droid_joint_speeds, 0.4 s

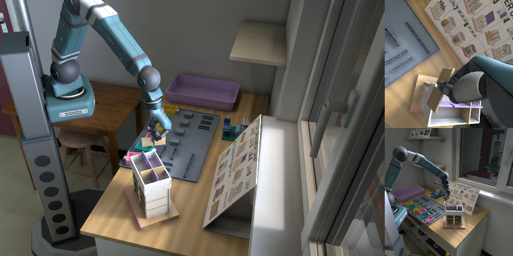R joints 58 22 107 41 -32, 302 -403 250, -46 13 -88, 77 -44 -46, 0, tips 32 56 117, 19 56 124, 5 40 64. Torso joints 656. Base. Camera 49 -1319 948, 34 75 -56, 92 -38 5

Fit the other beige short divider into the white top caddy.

[0.21, 0.07, -0.20, -0.02, -0.79, 1.00, 0.000, 0.000, 0.000, 0.000, 0.000, 0.000, 0.000, 0.000, 0.000, 0.000, 0.000, 0.000, 0.000]
